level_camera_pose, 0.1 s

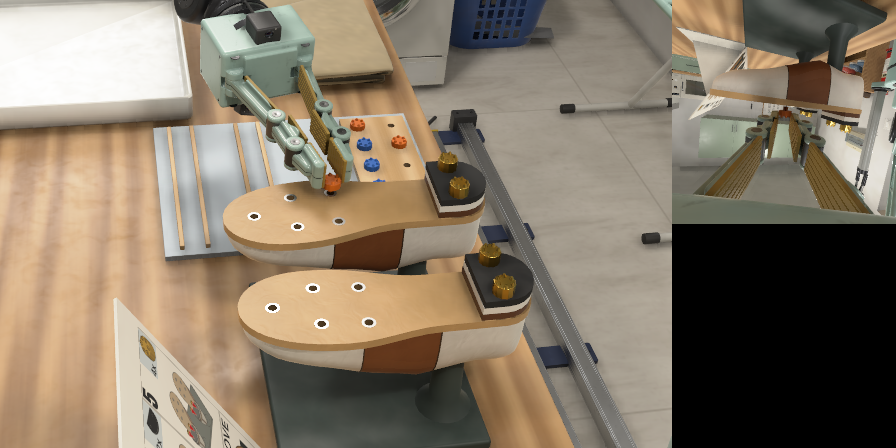R 21 681 975, 43 12 -90, 90 0 43, 20. Base. Camera 1737, 3 62 79, 100 -5 0
R505670494543512410590500543020 B500500500

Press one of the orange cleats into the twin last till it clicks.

R505671494543512410590500543010
